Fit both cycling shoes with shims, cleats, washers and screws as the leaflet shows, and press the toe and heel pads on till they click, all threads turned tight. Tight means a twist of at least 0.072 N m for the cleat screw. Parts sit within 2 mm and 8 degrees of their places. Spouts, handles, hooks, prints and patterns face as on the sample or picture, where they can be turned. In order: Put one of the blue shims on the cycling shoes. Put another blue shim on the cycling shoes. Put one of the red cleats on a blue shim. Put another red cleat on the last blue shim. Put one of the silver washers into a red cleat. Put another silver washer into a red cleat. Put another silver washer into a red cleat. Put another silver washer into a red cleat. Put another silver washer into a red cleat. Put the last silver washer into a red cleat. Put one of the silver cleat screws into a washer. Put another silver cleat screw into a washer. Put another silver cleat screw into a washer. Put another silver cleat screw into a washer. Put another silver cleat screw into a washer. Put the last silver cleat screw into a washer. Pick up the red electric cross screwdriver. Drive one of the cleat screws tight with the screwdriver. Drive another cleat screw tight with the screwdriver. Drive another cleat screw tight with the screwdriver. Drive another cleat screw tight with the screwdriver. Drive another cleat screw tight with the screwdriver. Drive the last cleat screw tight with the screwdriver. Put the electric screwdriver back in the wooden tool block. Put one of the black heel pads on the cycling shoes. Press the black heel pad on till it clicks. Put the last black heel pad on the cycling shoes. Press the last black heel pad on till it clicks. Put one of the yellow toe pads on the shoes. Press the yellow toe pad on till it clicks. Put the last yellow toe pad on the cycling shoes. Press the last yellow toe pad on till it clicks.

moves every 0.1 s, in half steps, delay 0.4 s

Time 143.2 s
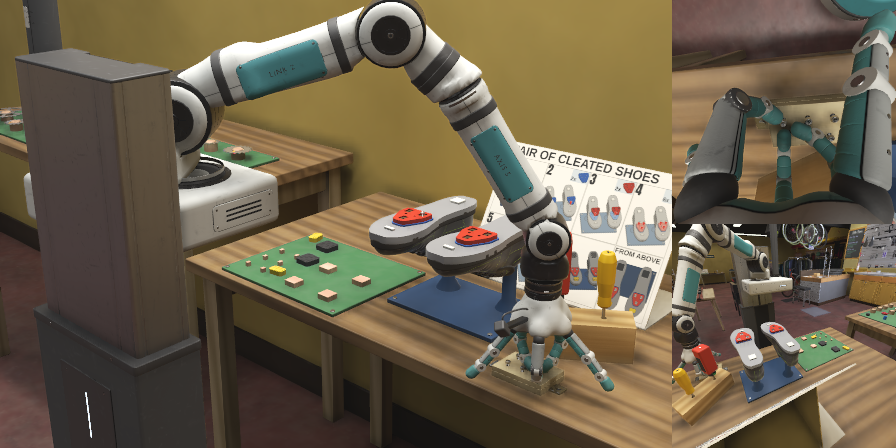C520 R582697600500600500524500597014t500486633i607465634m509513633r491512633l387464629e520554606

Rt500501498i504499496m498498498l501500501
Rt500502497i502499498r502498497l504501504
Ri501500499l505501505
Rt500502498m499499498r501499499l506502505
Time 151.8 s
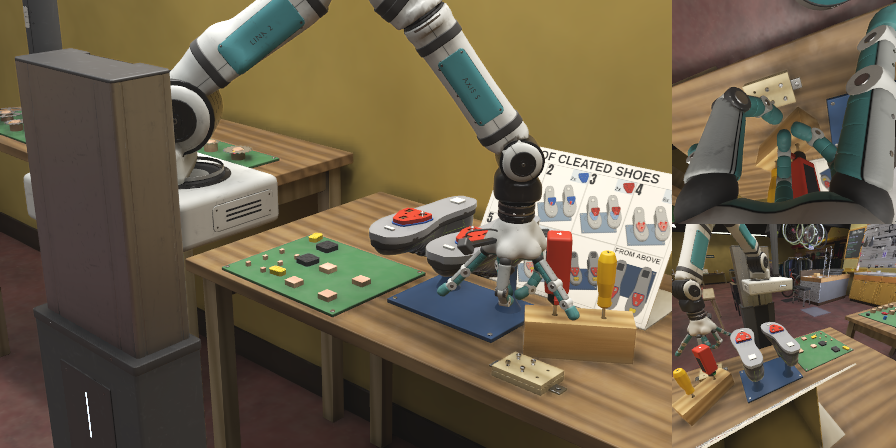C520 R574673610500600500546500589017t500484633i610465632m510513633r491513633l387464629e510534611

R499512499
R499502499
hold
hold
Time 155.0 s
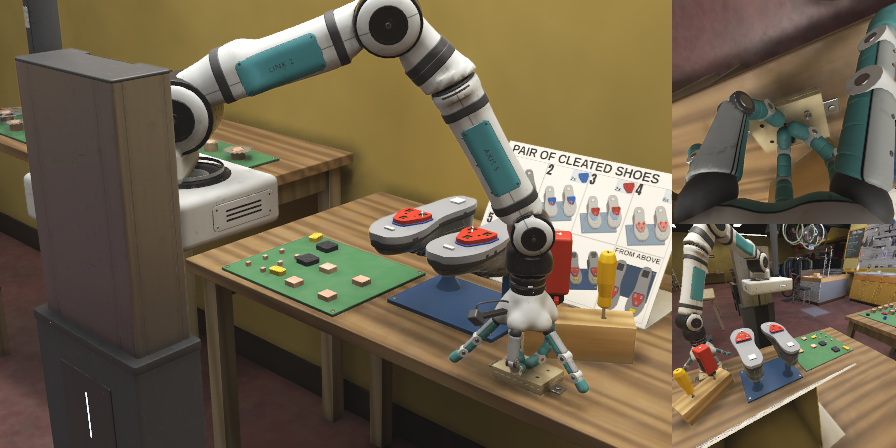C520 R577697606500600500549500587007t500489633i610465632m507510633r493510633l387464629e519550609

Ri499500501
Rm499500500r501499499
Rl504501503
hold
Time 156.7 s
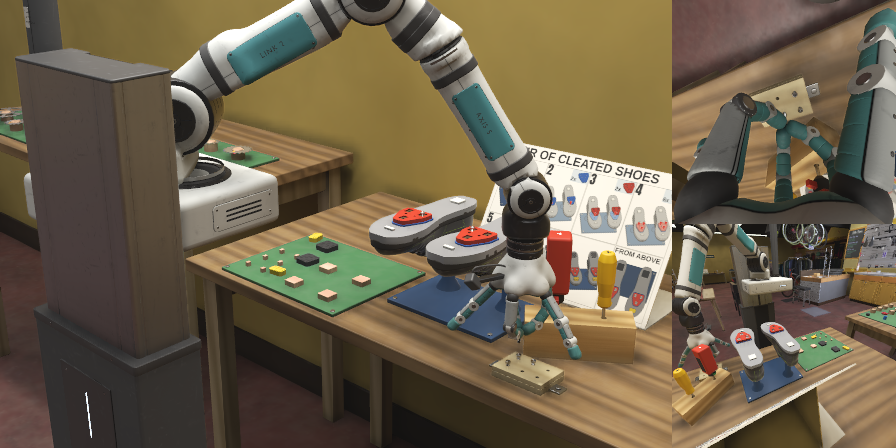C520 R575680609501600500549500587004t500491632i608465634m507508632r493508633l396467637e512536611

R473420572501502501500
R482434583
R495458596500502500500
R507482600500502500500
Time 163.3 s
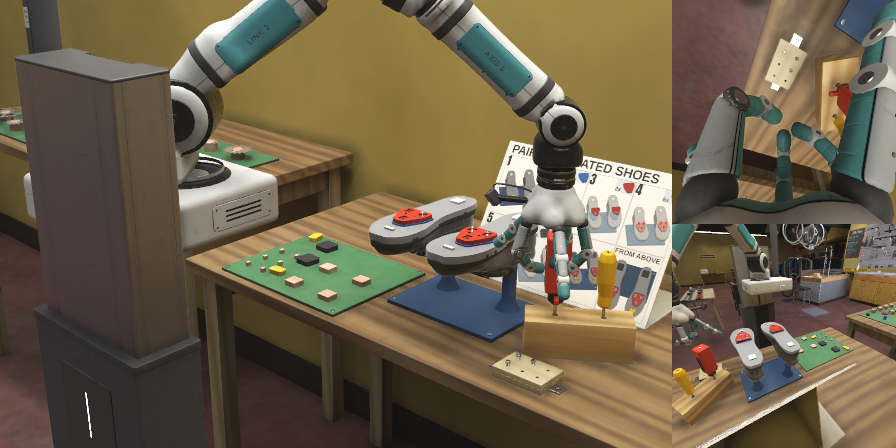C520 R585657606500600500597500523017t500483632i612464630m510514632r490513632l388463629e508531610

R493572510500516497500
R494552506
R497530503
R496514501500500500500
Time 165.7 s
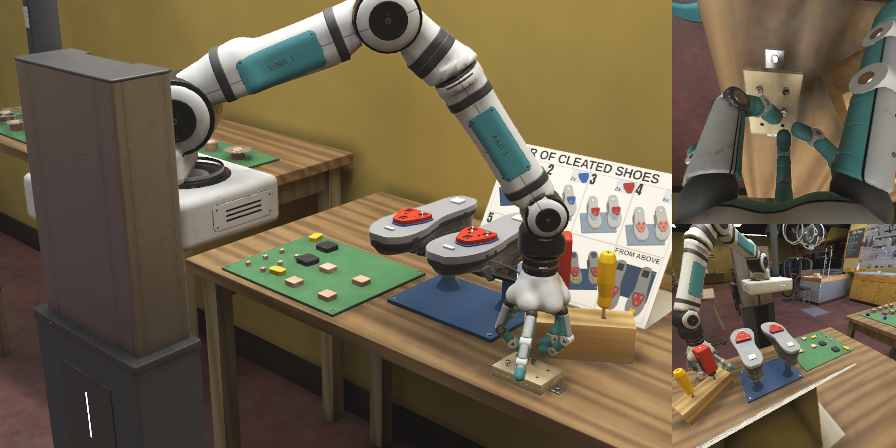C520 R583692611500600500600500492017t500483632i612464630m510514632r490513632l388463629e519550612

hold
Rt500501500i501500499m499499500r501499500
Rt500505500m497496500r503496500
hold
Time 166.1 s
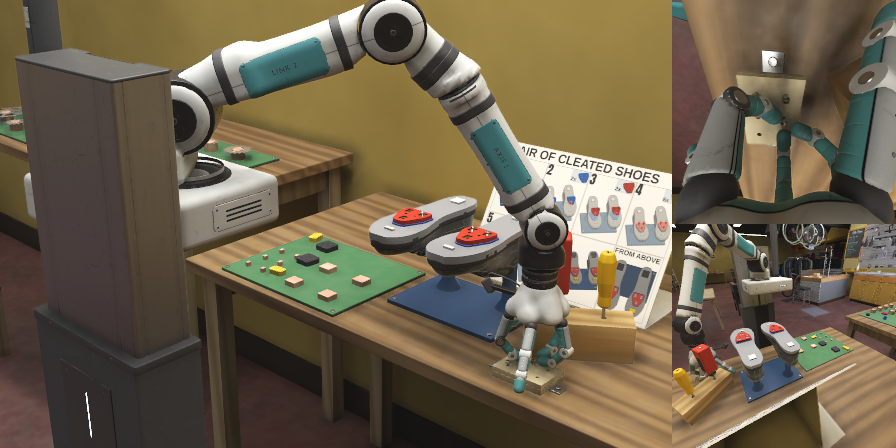C520 R583697611500600500600500492017t500483632i612464630m510514632r490513632l388463629e521554612

Rt500505500m497496500r503496500
Rt500505500i502499498m497496500r503496500
Rt500505500m497496500r503496500
Rt500501500m499500499r504496500
Rt500501499i501500499m499498498r502499498l501500501
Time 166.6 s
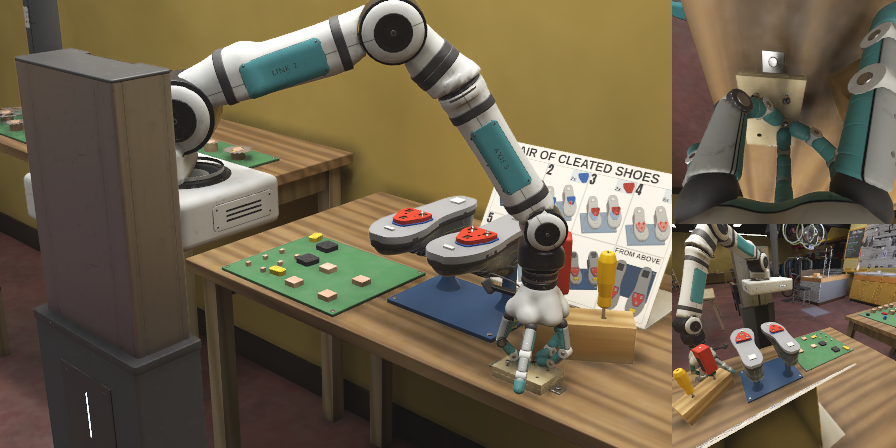C520 R583697611500600500600500492009t500487632i611464631m508510633r492510633l388463629e521554612

Rt500501498i498500501m498498497l504501504
Ri497501502r500500498l505502504
Ri498501502m499499499l505502505
hold
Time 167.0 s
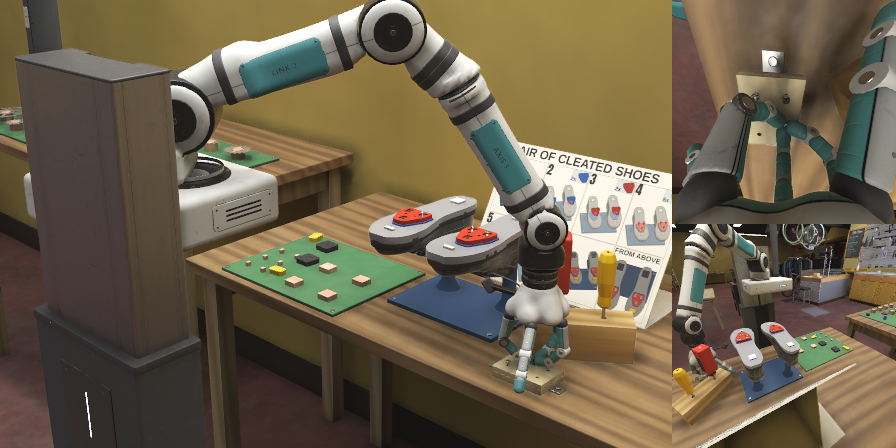C520 R583697611500600500600500492004t500490633i612464630m507509634r494507634l388463629e521554612

Rl504501503
R497498500i501500499l500501500
R497494500
R497488500
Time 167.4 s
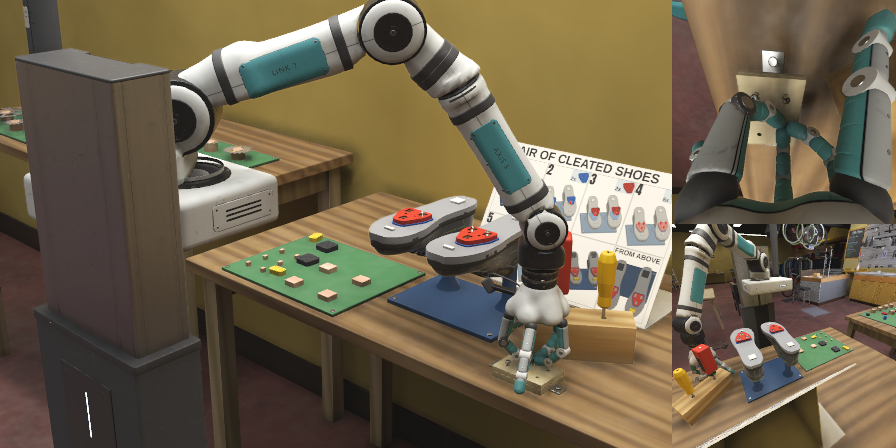C520 R583697611500600500600500492004t500490632i606465635m506509632r493507633l392465633e521554612

R499480499i498500501l496498497
R499470499i497500502
R499444499i497501502
R499416499i498501502
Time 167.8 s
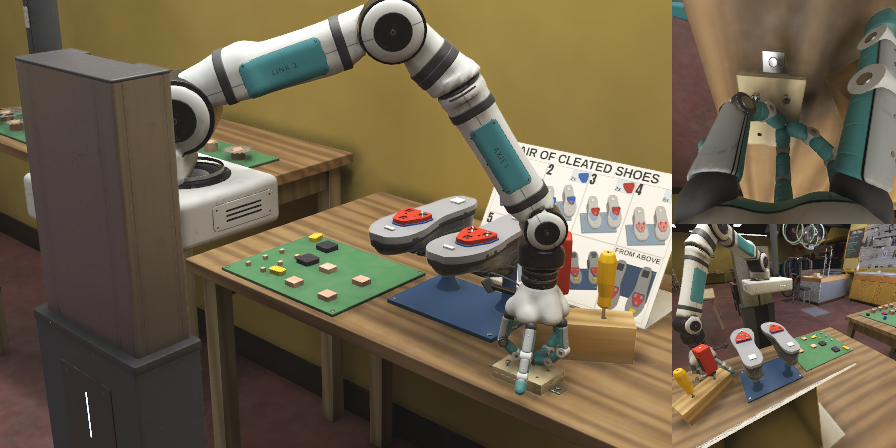C520 R583697611500600500600500492004t500491632i608465634m507508632r493507632l396467637e520553612

R499398499
R497392500
R497388503500502500500
R494390506i501500499
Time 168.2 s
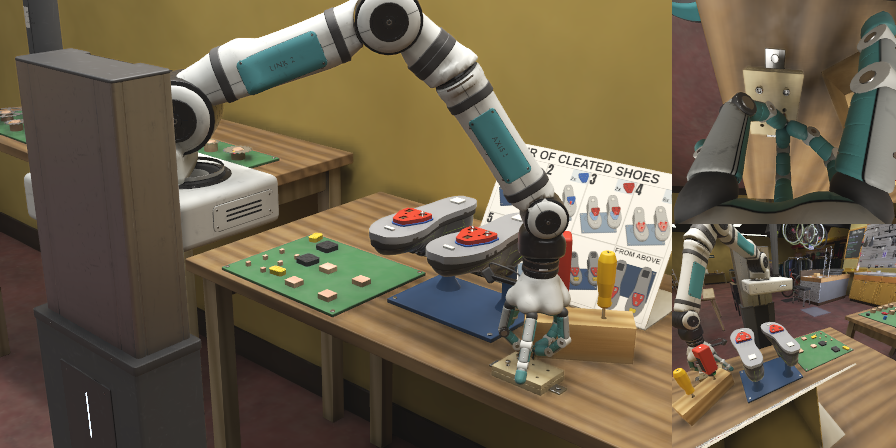C520 R583688611500600500600500492004t500491632i605466636m507508632r493507633l393465634e517545612

R484394518
R475402534
R459424555i499500500
R445448572501502501500
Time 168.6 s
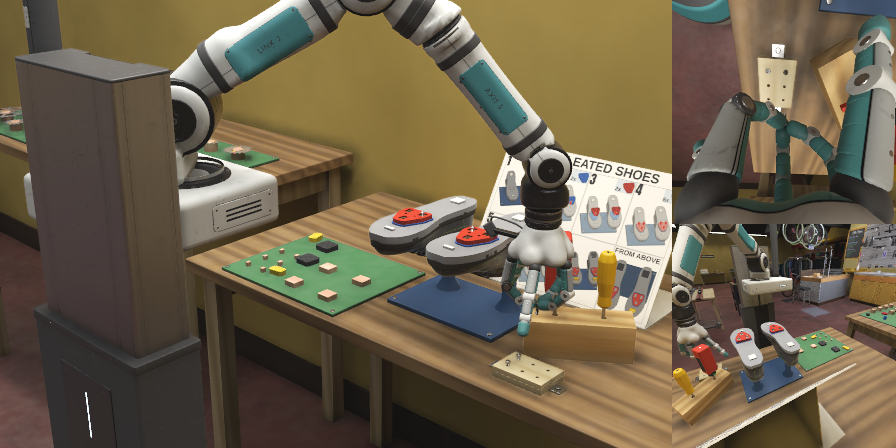C520 R583665611501600500600499492004t500491632i604466637m507508632r493507633l393465634e507530613

R439472584
R437488586500502500500
R437498586
R441502582
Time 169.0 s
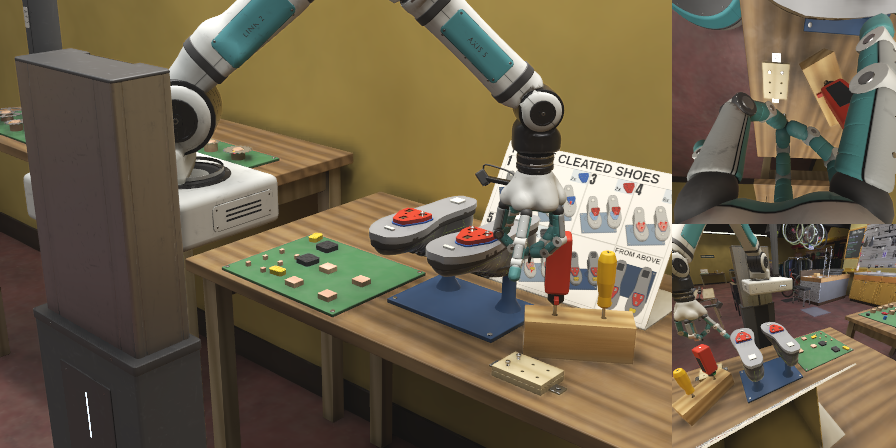C520 R578648618501600500600499492004t500491632i605466636m507508632r493507633l393465634e499521616

R452506565
R465510544501500501500
R480510523
R492508509
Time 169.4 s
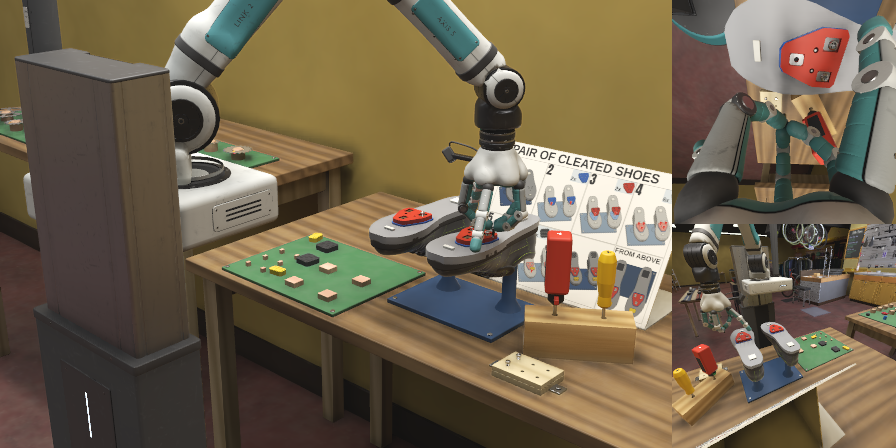C520 R565644636501600500600499490004t500491632i603467637m507508632r493507633l393465634e490514623

R497504503
hold
hold
hold
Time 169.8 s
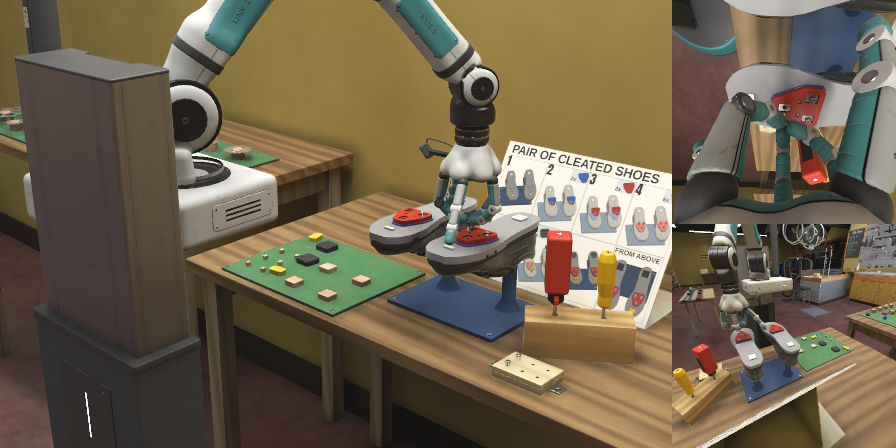C520 R557647647500600500600500490004t500491632i603467636m507508632r493507633l393465634e487513628

hold
hold
R500498497
hold
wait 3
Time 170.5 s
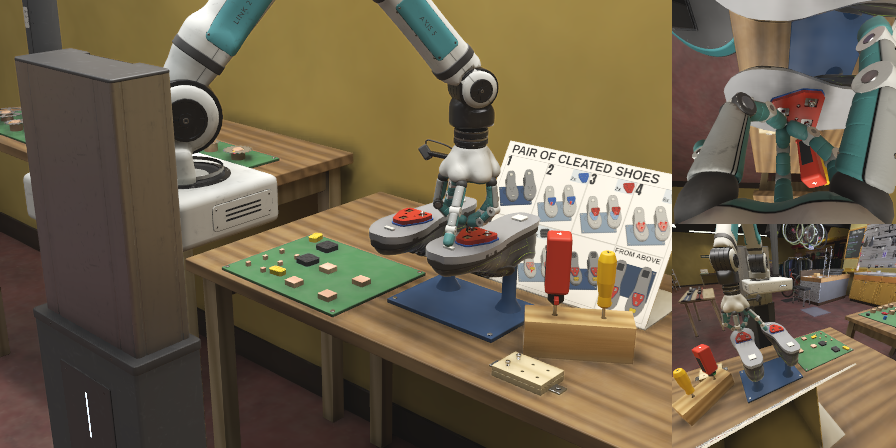C520 R557647648500600500600500490004t500491632i603467636m507508632r493507633l393465634e487513628

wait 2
R499506496
R500512494
R499516496
R499514499
R499512499
R499508499
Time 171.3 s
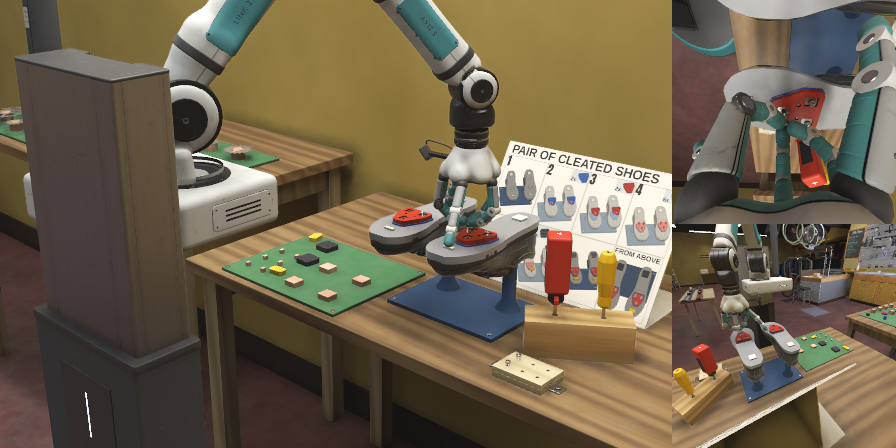C520 R557648647500600500600500490004t500491632i603467636m507508632r493507633l393465634e488514628

hold
hold
hold
hold
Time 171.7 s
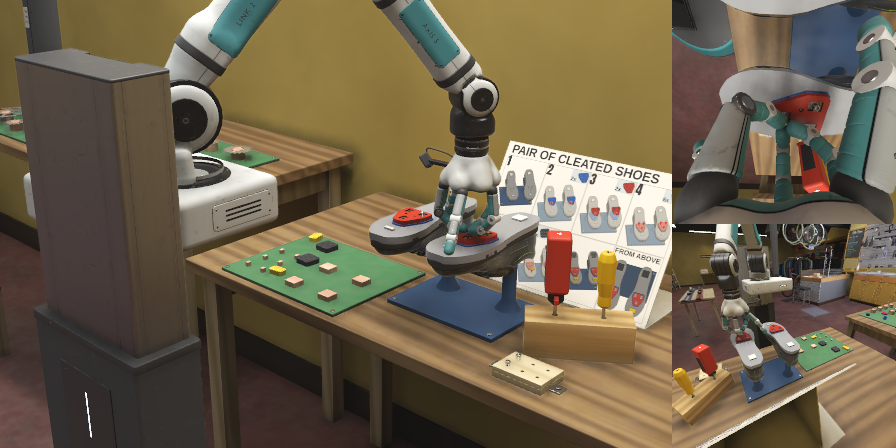C520 R558651647500600500600500490004t500491632i603467636m507508632r493507633l393465634e490515628

Rm500499500r500499500
Rt500499500m500501500r500501500
Rm501501500r499501500
Rt500497500i501500499m501502500r499503500l499500499
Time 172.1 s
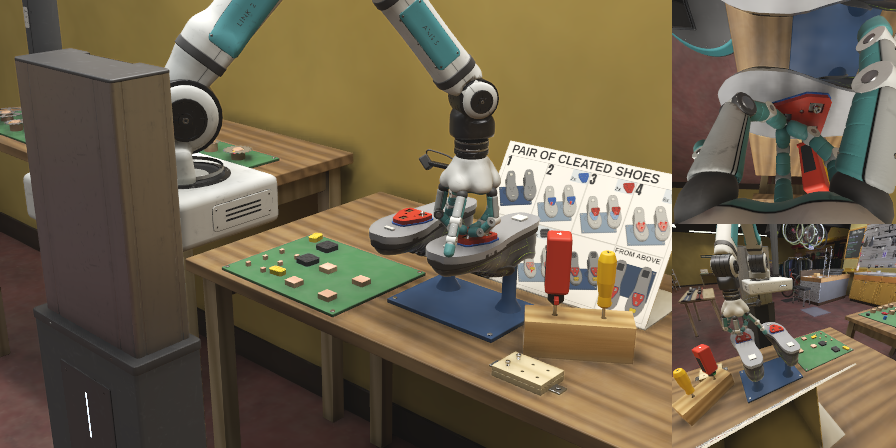C520 R558652647500600500600500490004t500491632i603467636m507508632r493507633l393465634e490515628

Rt500495501i505498496m502503500r498504500l497499497
Ri506498495m501503500r499504500l496499496
Rl496499496
Ri504499497
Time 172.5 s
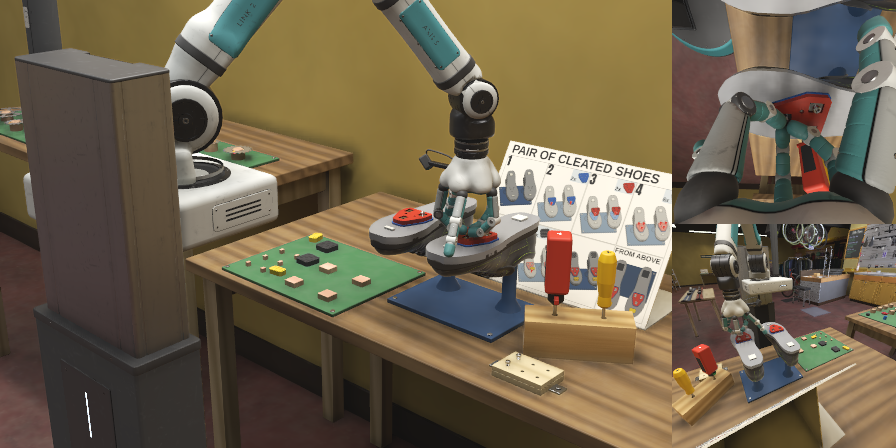C520 R557652647500600500600500490005t500490632i603467636m507509633r493507633l393465634e490515628

Ri504499497l498499498
Ri502499498
Ri502499499
hold
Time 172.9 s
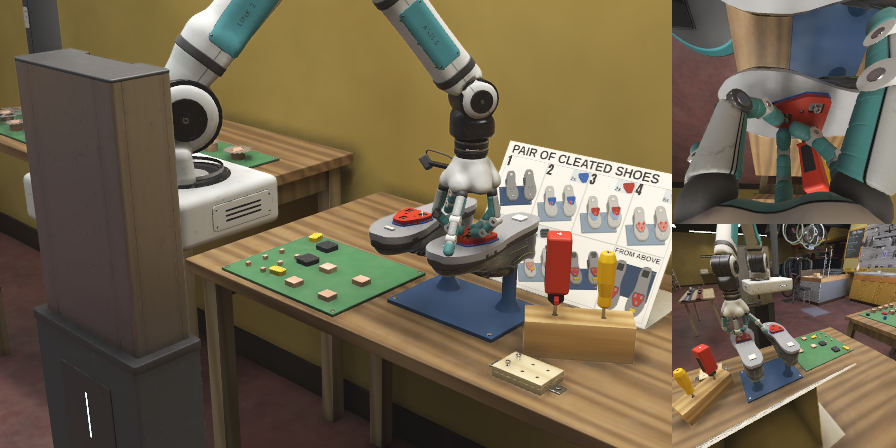C520 R558652647500600500600500490013t500485633i608465632m509512632r491511633l389464631e490515628

R499492499t500498500m501501500r499502500
R499482499
R497474483500498500500
R494472452500494500500
R491478424500486500500
R490488405500474500500
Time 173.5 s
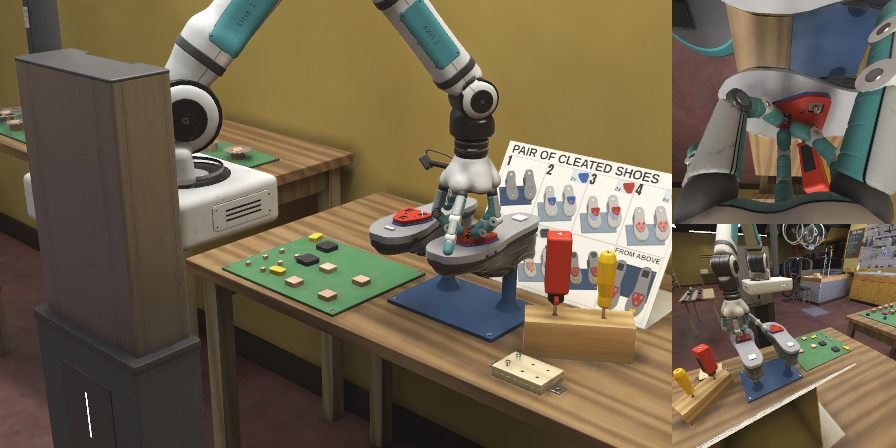C520 R558651647500600500600500490014t500485633i613463629m509512632r491512633l388463629e490515628

R491496398500464500500
R493502397500460500500
R500514401500462500500
R508534409497462500500
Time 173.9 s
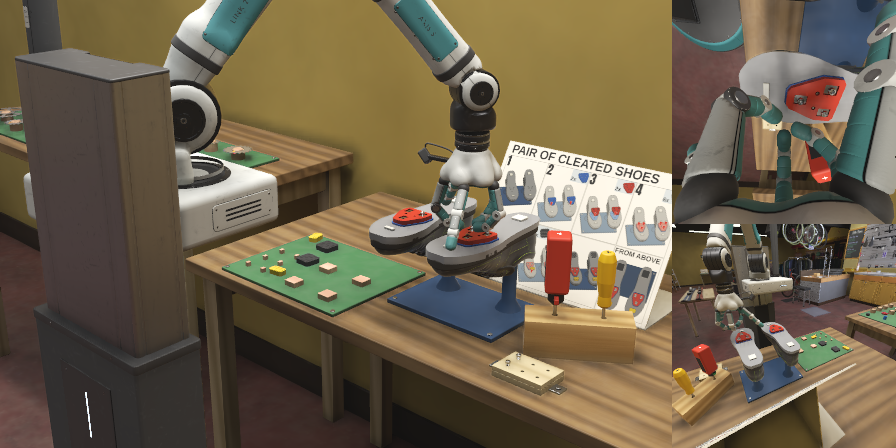C520 R556646636500600500600500498017t500483633i613463629m510513633r490514633l388463629e485511621

R521556431497460500500
R534574460500460500500
R544584490500462500500
R545588508499462499500
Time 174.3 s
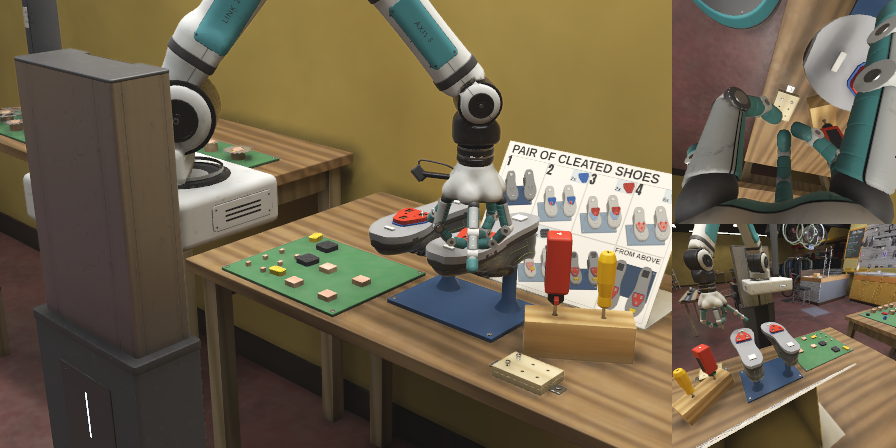C520 R556648614500600501597500526017t500483633i613463629m510513633r490514633l388463629e487512613

R542588517499462499500
R537590517499464499500
R528584514500472497500
R517568508500486497500
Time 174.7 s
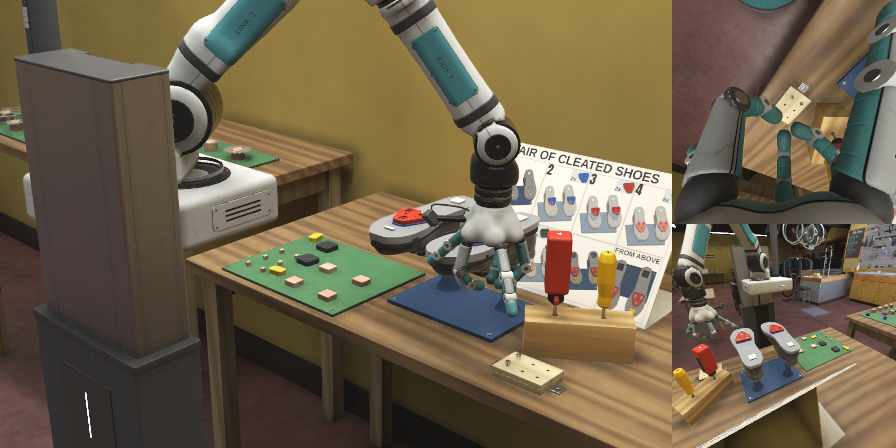C520 R562662607499600501587500549017t500483633i613463629m510513633r490514633l388463629e498521610

R507544504500496497500
R501524501
R500508500
R497502500500500500500
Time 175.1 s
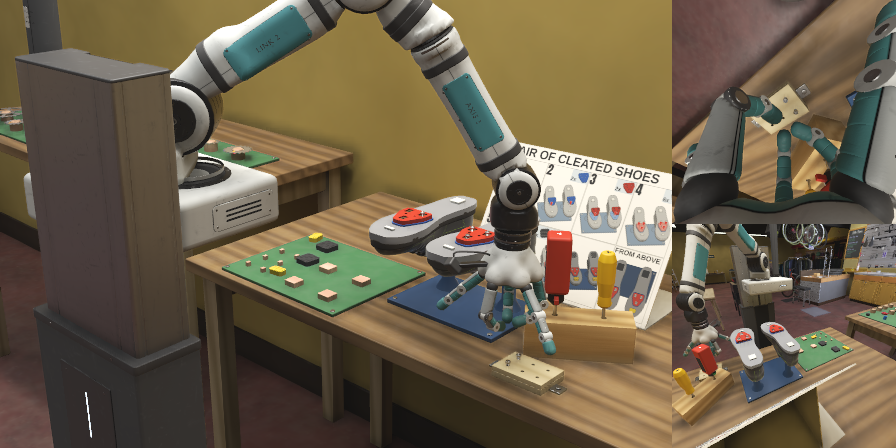C520 R571683610499600500571500571017t500483633i613463629m510513633r490514633l388463629e513539612

hold
hold
hold
hold
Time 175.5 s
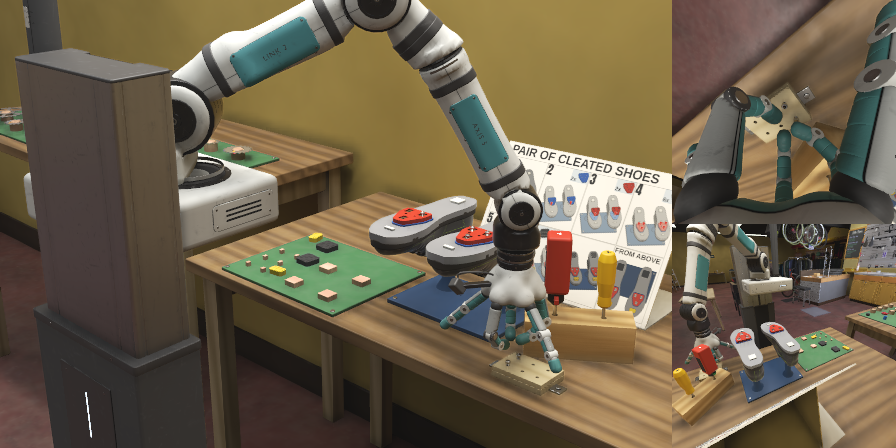C520 R572688611500600500570500571017t500483633i613463629m510513633r490514633l388463629e515541612

hold
R497496500
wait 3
R497498500
hold
hold
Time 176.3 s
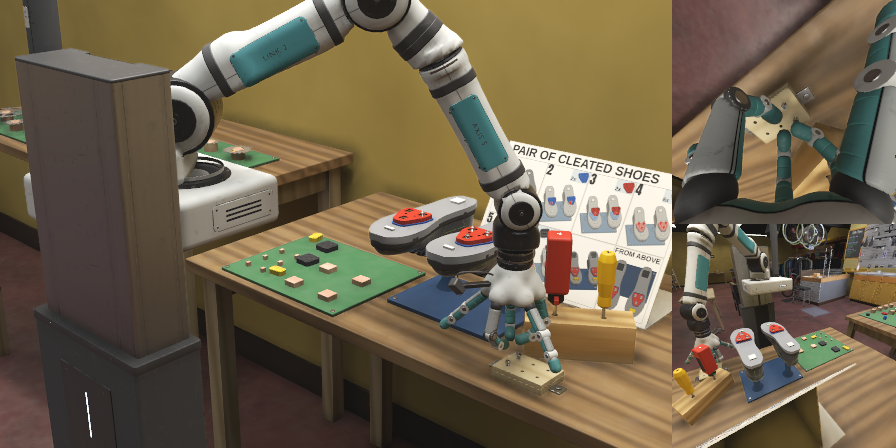C520 R572688611500600500570500571017t500483633i613463629m510513633r490514633l388463629e515541612

R497508500
R496520501
R496530501
R497534500
R499528499
R499518499
R497508500
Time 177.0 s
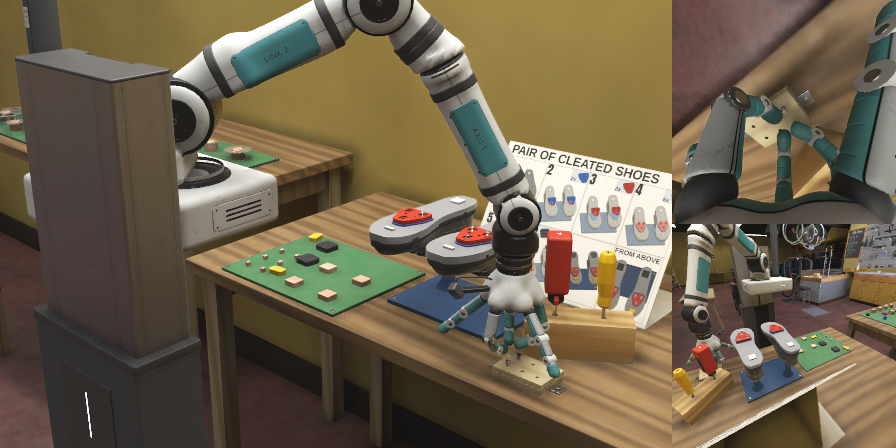C520 R572692611500600500570500571017t500483633i613463629m510513633r490514633l388463629e516544612

hold
hold
Rt500502500m499499500r501498500
Rt500505500m497496500r503496500
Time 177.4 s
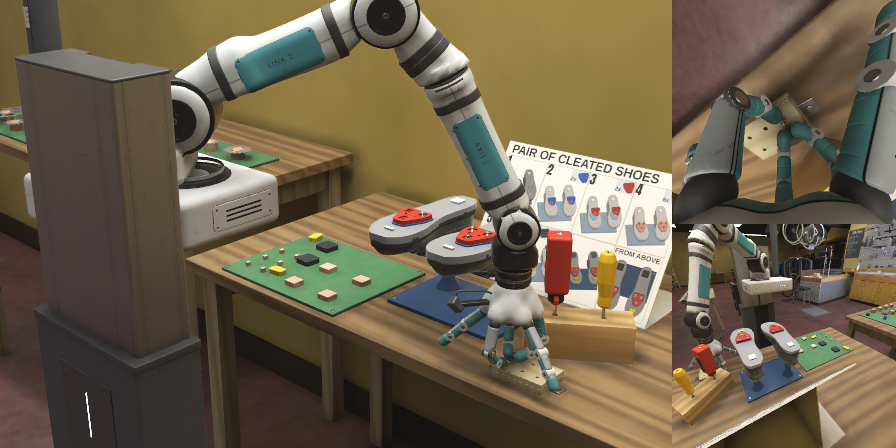C520 R572697611500600500570500571017t500483633i613463629m510513633r490514633l388463629e518548612

Rt500505500r503496500
Rt500505500m497496500r503496500
Rt500505500m497496500r503496500
Rt500505500m497496500r503495500
Rt500501499m499499499r501499499
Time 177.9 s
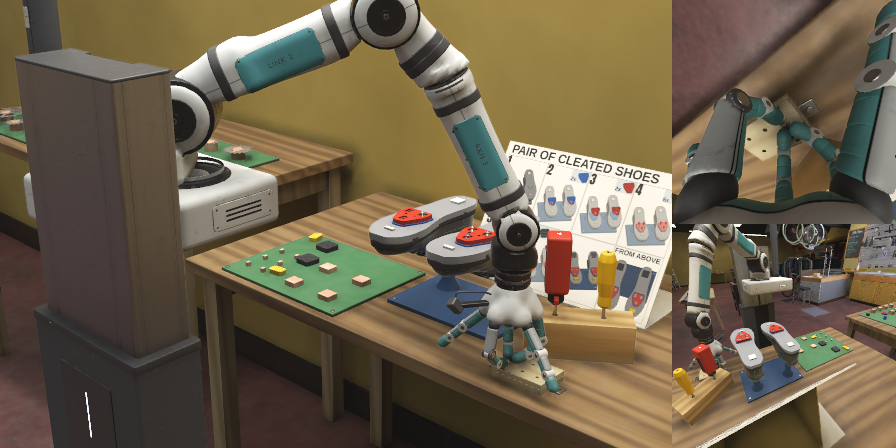C520 R572697611500600500570500571012t500486633i613463629m508511633r492511633l388463629e518548612

Rt500501498i498501502m498499498r502498497l502501502
Ri496501503l503501503
Ri496501504l504501504
Ri495502504m499499499r502499498l505502504
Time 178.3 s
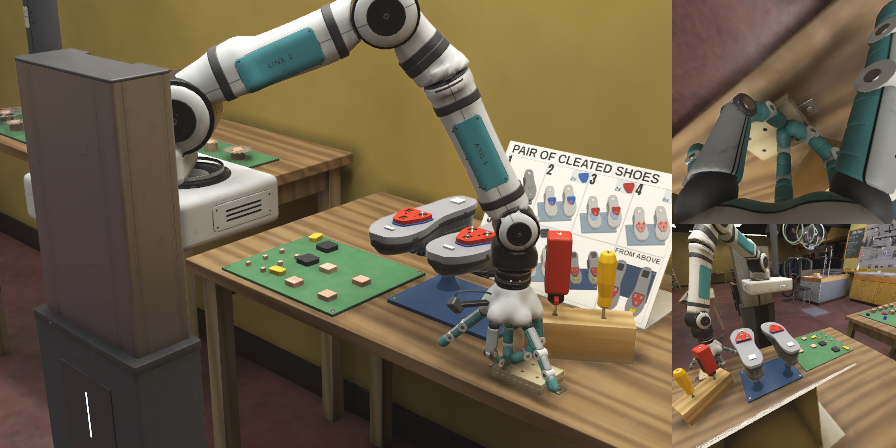C520 R572697611500600500570500571004t500491634i613463629m506508634r494508634l388463629e518548612

Ri495502504l505502504
hold
Ri497501502l503501502
R499494499
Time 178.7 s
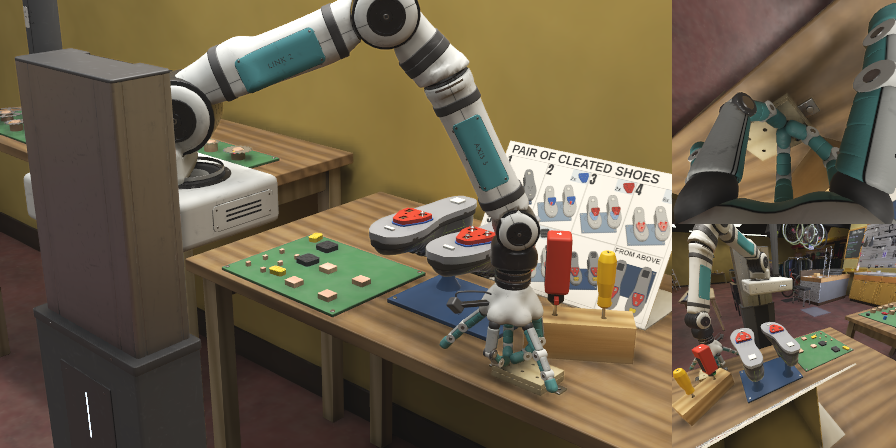C520 R572697611500600500570500571004t500490633i609465633m506508633r494508633l391465633e518548612

R499490499
R499482499
R497470500
R492444500
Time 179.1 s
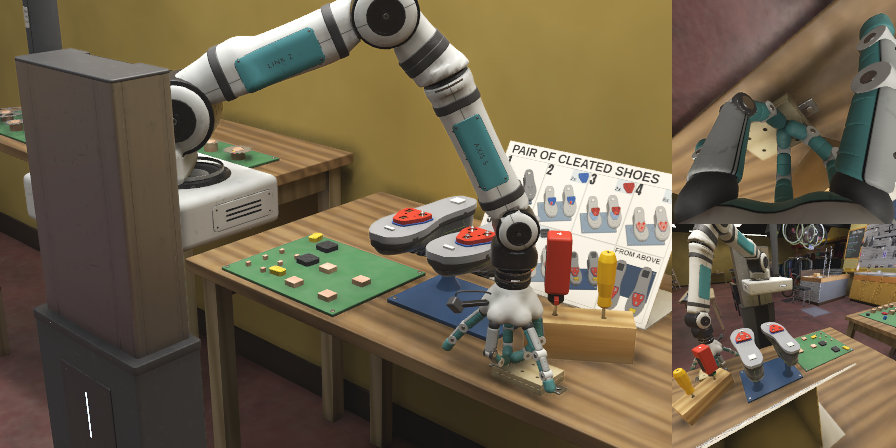C520 R572697611500600500570500571004t500490632i604466636m506507632r494508633l395466636e518548612

R482420501
R467404502
R456402502
R452402503
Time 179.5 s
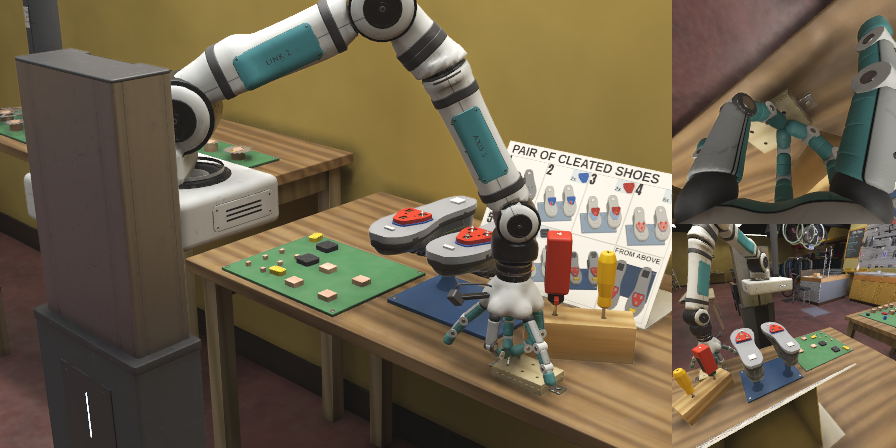C520 R572692611500600500570500571004t500491632i604466637m507507632r494508633l396466636e517545612

R449406506500502500500
R445410516
R442414530
R444426551
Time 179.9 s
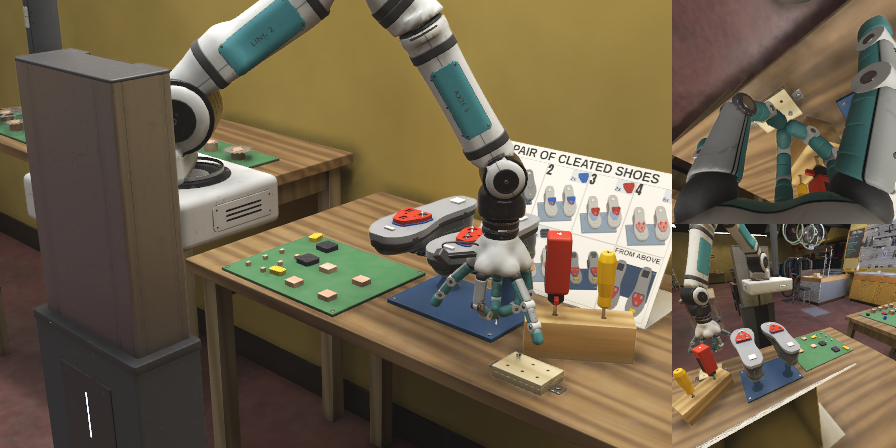C520 R565673611500600500570500571004t500491632i604466637m507507632r494508633l396466636e506529612

R449440568500502503500
R456456584
R464468593
R466480599
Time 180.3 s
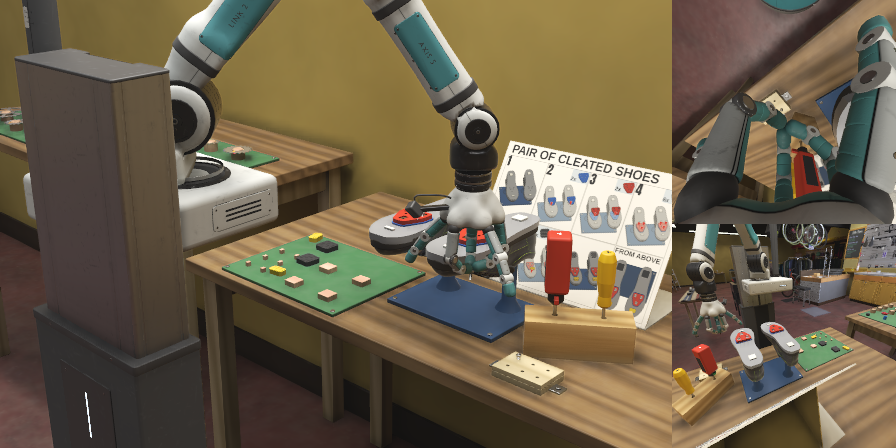C520 R552652618501600500571499571004t500491632i604466637m507507632r494508633l396466636e486511616

R469488602
R473494603503502500500
R476498603
R476500603
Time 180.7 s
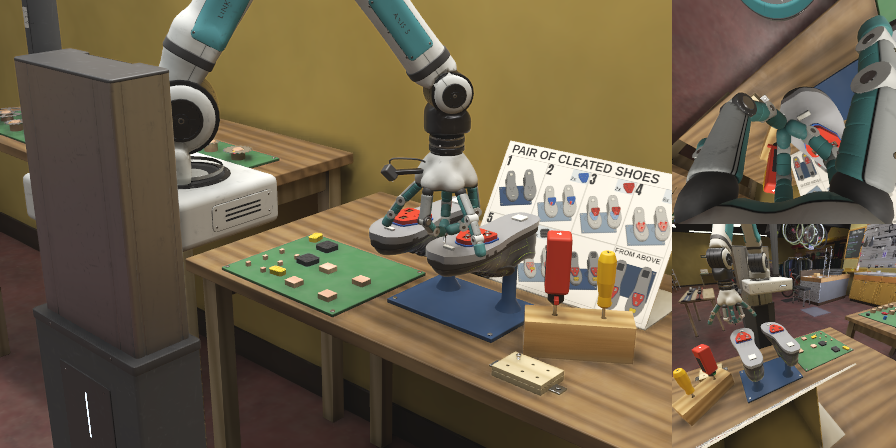C520 R544645634500600499571500570004t500491632i604466637m507507632r494508633l396466636e478507621

R476502603
R479502600
R479504595500502500500
R482508575
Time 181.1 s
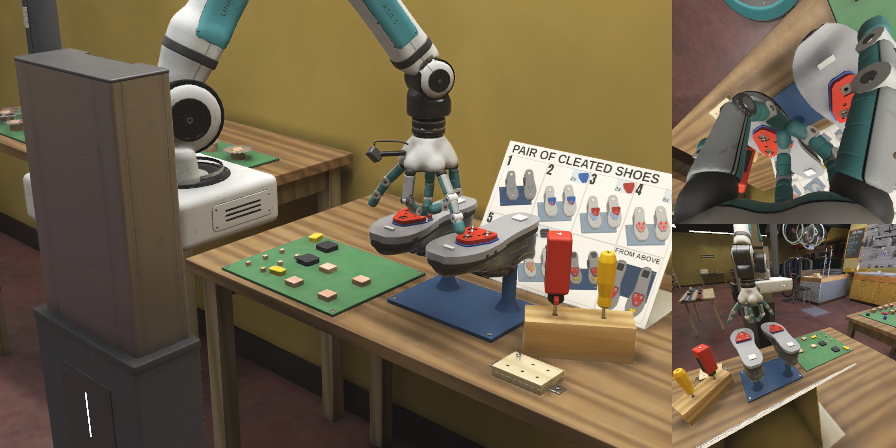C520 R539644657500600500572500569004t500491632i604466637m507507632r494508633l396466636e475507629

R487508552
R494508525
R499506510
hold
